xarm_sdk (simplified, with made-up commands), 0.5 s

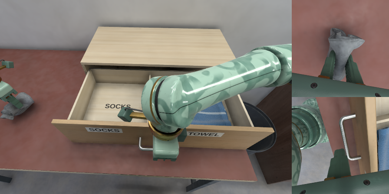R 288 -40 144, 0 -1 -100, 100 -4 0, 0. L 487 519 63, 0 0 -100, -43 -90 0, 21. Base. Head 0 52. Camera 155 1 533, 62 0 -79, 0 -100 0
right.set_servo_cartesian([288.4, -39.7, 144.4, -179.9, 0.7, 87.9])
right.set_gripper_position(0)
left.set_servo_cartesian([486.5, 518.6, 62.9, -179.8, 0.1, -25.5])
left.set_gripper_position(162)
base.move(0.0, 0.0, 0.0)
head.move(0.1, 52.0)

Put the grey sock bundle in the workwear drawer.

right.set_servo_cartesian([288.4, -40.1, 144.6, -179.9, 0.6, 87.9])
left.set_servo_cartesian([488.1, 492.4, 190.9, -179.8, 0.0, -25.0])
left.set_gripper_position(90)
base.move(0.0, 0.1, 0.0)
